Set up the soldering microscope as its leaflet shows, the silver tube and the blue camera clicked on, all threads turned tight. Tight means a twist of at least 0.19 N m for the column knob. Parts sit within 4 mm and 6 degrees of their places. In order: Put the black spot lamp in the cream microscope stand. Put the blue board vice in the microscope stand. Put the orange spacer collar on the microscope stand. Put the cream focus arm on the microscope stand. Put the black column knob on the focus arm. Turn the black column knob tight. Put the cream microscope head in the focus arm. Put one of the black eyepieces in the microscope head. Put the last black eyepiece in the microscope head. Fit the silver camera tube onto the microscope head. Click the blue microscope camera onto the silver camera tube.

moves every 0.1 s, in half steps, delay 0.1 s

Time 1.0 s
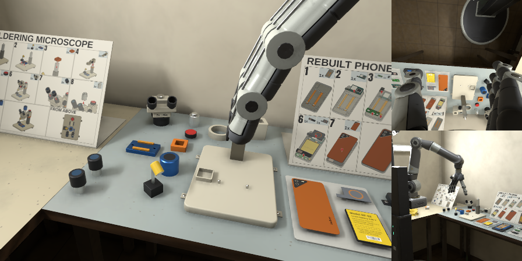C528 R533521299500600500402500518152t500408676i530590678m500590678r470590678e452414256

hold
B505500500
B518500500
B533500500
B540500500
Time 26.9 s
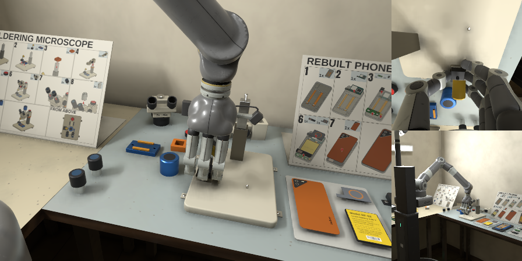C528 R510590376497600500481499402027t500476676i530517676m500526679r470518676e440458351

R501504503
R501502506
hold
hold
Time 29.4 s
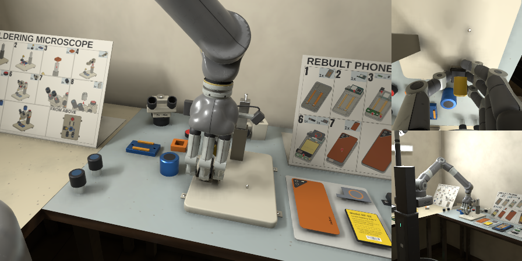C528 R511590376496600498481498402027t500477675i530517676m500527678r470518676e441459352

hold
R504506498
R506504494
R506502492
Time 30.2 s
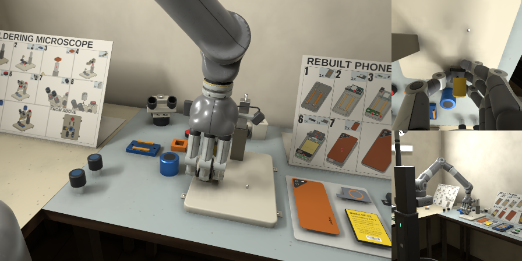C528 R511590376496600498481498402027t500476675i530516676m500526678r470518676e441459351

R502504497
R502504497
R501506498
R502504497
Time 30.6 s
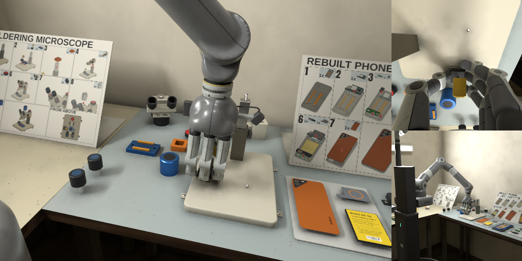C528 R511590376496600498481498402027t500476675i530516676m500526678r470518676e441459351

R503502492
hold
R501500491
R500498493
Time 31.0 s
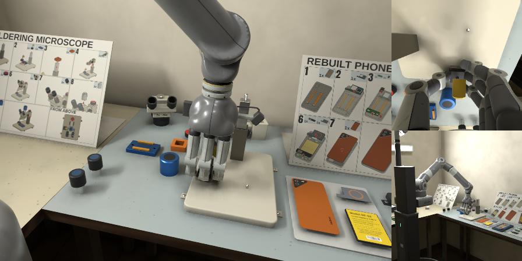C528 R511590376496600499481498402027t500475676i530515675m500525678r470518676e441459351

R501500496t500509498i500503502
R501504498
hold
R501506498
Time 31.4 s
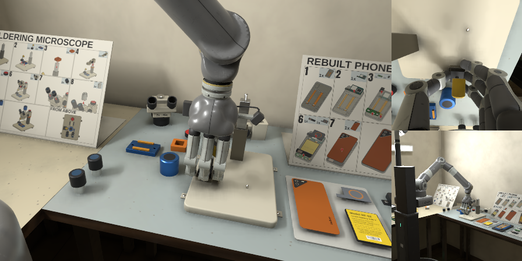C528 R511590376497600499481498402027t500475676i530515676m500525679r470518676e440459351

hold
R499504494
R494504494
hold
R494500494
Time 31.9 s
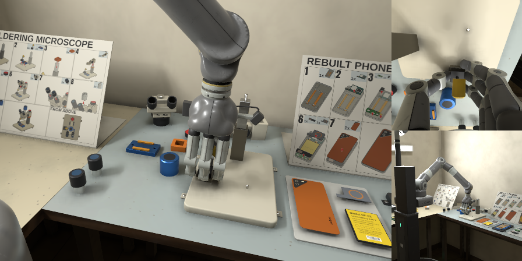C528 R510590376497600499481498402027t500475676i530515676m500525679r470518676e440459351

R495500497
R498504499
R500506500
hold
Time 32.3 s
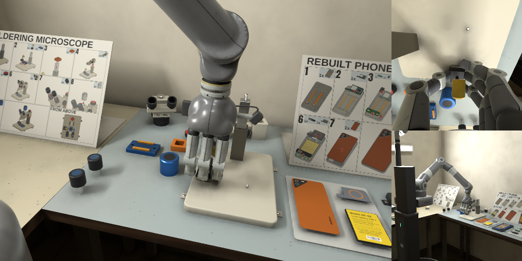C528 R510590376497600499481498402027t500475676i530515676m500525679r470518676e440459351

R499506497
R497506498
R494504498
R493504500
R491502499
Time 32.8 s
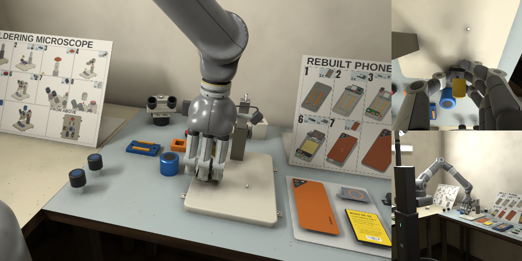C528 R510590376497600498481498402027t500475676i530515676m500525679r470518676e440459351

R493500500
R497502501
R499504502
R499506502
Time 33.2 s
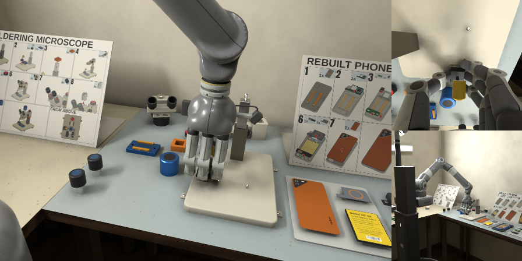C528 R510590376497600498481498402027t500475676i530516676m500526679r470518676e440459351

hold
R498506499t500508497m500487496
R496504502
R493502503
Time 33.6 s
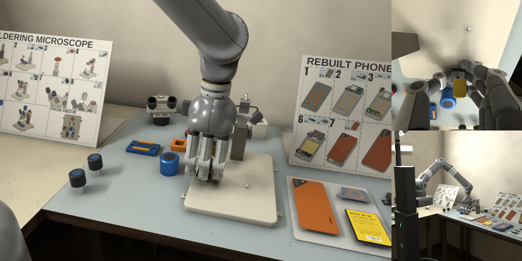C528 R510590376497600498481498402027t500476676i530516676m500526679r470518676e440459351

R493502503
R492500504
R496500502
R499504502
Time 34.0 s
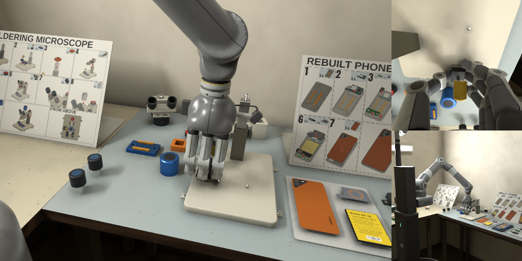C528 R510590376497600498481497402027t500476676i530517677m500527679r470518676e440459351

R500506500
Ri500501500m500488496
R498506499
R499506502
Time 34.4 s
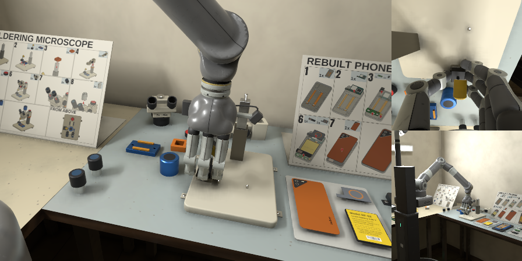C528 R510590376497600498481497402027t500476676i530516676m500527679r470518676e440459351

R498502503
R497502501
hold
R498504499
hold
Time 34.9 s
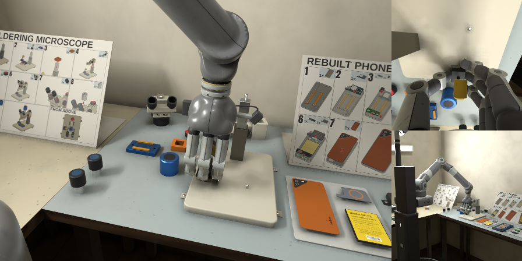C528 R510590377497600498481497402027t500477675i530516676m500527678r470518676e440459351

hold
Rt500503499m500494498
R498502499t500501500i500500501m500499500
Rt500498500i500502500m500501500r500502500
Rt500497500i500503500m500503500r500503500
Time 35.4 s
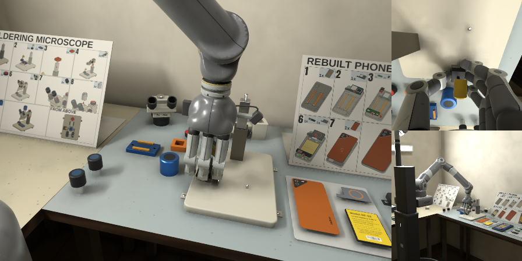C528 R510590377497600498481498402029t500476676i530516676m500528678r470518676e440459351

Rt500496500i500505500m500504500r500505500
R500500500t500491500i500513501m500508500r500510501
Ri500517502m500506500r500510501
Ri500519503m500501500r500508501
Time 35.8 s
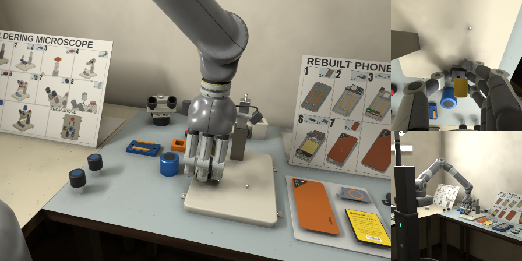C528 R510590377497600498481498402037t500472676i530518675m500532678r470523676e440459351

Ri500518504m500497500r500505501
Rt500490500i500516502m500505500r500511501
R500498500t500485500i500513500m500512500r500516501
R500494500i500508499
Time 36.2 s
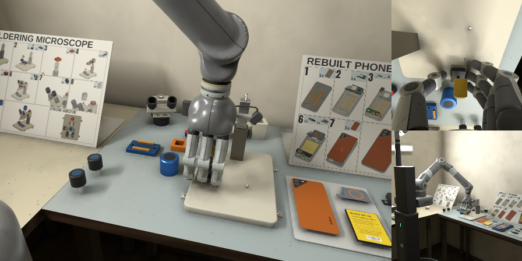C528 R510590377497600498481498402046t500465676i530539679m500534678r470532678e440459351

R500492500
R500490500
R500488500
R497474501
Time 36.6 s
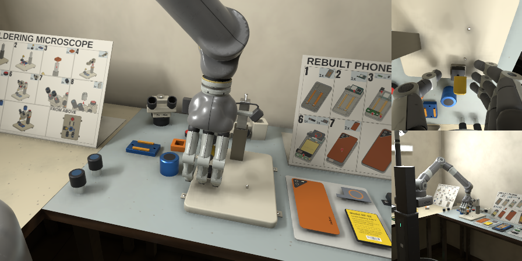C528 R510588376497600498481498402070t500452676i530547678m500546678r470546678e440458351

R492456504
R470460516i500499500
R444476530
R419494537499502497500
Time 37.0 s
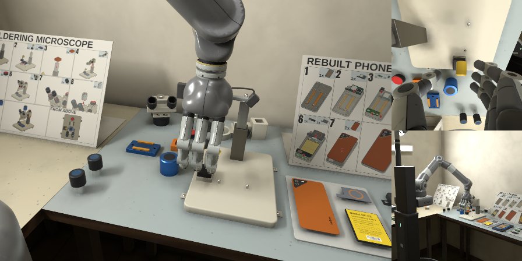C528 R505581379496600499481498402071t500452676i530547678m500546678r470546678e436454348

R403504541
R400504548501502498500
R408500561
R419498571501500498500
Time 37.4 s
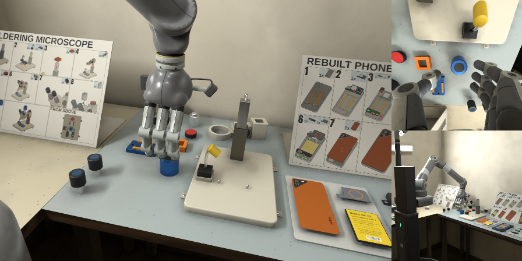C528 R485581389498600499479499402071t500452676i530546678m500546678r470546678e421454345

R430500576501500498500
R443504567
R458510556
R475516534503500499500
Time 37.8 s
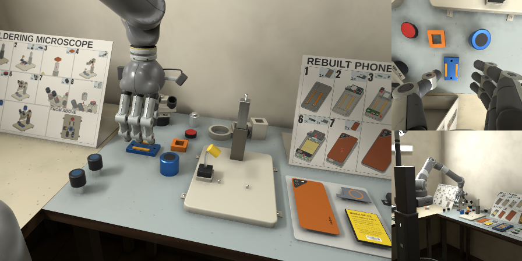C528 R470581405499600499479499402071t500452676i530546678m500546678r470546678e411460346

R491522513
R499516502
R503506499
hold
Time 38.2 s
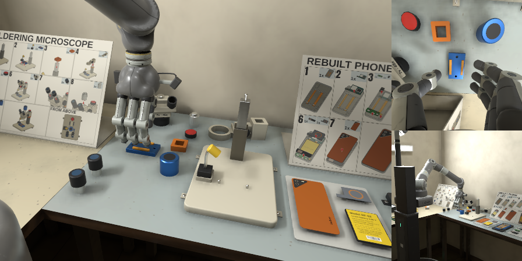C528 R468585408500600500479500402071t500452676i530546678m500546678r470546678e410463347

hold
hold
R500516500t500505500i500495500m500495500r500495500
R500532500
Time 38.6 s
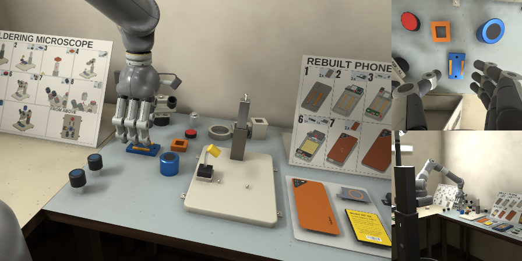C528 R468585408500600500479500402071t500452676i530546678m500546678r470546678e410463347

R503540499t500505500i500495500m500495500r500495500
R503538499t500505500i500495500m500495500r500495500
R500532500t500505500i500495500m500495500r500495500
R498526499t500505500i500495500m500494500r500495500
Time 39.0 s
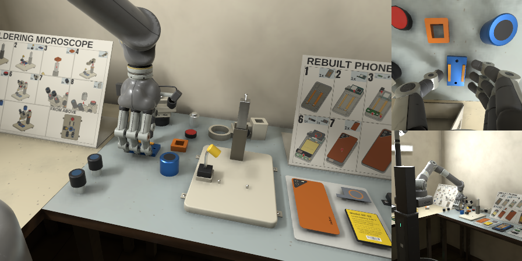C528 R468593408500600500479500402059t500457676i530540678m500540678r470540678e411468350

R500516500t500505500i500495500m500494500r500494500
R501508498t500505500i500495500m500494500r500494500
Rt500505500i500495500r500494500
Rt500501500i500495500m500494500r500494500
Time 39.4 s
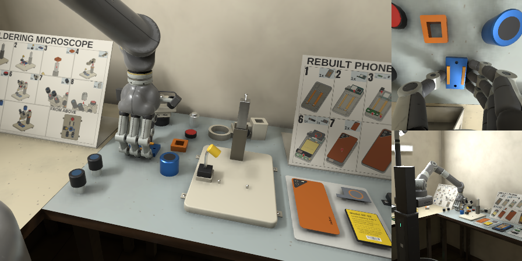C528 R468596407499600500479500402050t500462676i530534678m500535678r470534678e411470351

Rt500499500i500495500r500494500
Ri500501500m500494500r500499500
Ri500501500m500494500
Rm500494500
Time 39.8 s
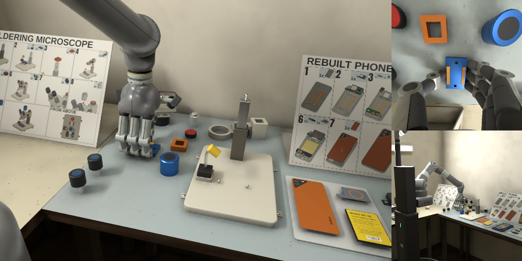C528 R468596407499600500479500402046t500462676i530532678m500531678r470531679e411470351

hold
Rt500505499i500498500m500497499r500497499
Rt500514497i500493499m500493498r500492498
Rt500522494i500489497m500488497r500488497
Rt500523493i500488497m500487497r500487497
R500506500500500500500t500523493i500488497m500486497r500487497
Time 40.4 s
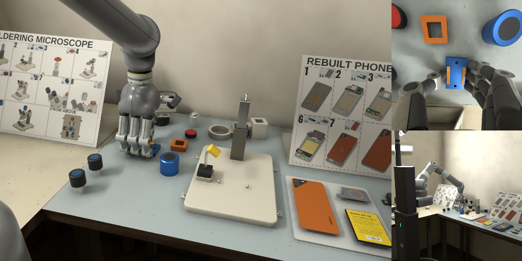C528 R468596408500600500479500402043t500464676i530531678m500530678r470530678e411470351

Ri500488497
hold
hold
R508480498
R519454496
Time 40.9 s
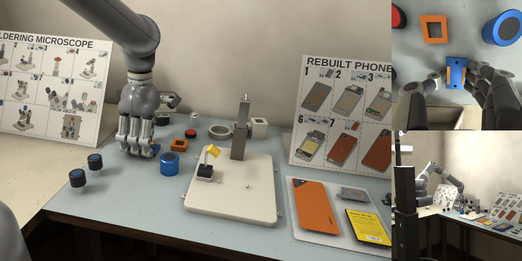C528 R468596407500600500479500402042t500465675i530530678m500530678r470530678e411470351

R541432489
R562422479
R579422472
R585426463
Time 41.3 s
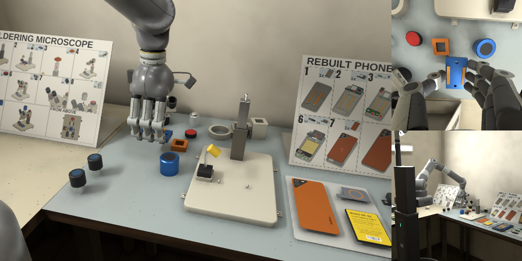C528 R479581404500600500479500402042t500465675i530530678m500530678r470530678e415462348

R586430454
R587434446
R588448434
R588462427
